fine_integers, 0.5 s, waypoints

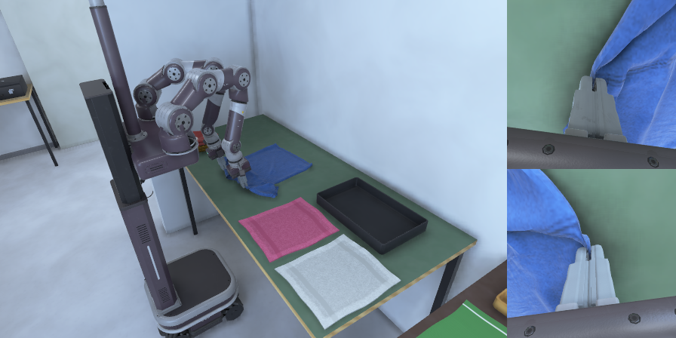R 327 -128 811, 19 4 -98, -98 4 -19, 3. L 316 68 813, 19 -9 -98, 98 -2 19, 2. Base. Camera -191 -1239 1629, 39 76 -52, 86 -50 -7
32663,-12822,81110,-20602,21357,-1539,308,31594,6819,81258,21144,20470,1030,234,0,0,0

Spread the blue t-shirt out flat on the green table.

32439,-12913,80813,-20628,21266,-1585,578,31340,6855,81063,21147,20464,1018,0,-15,-3,0
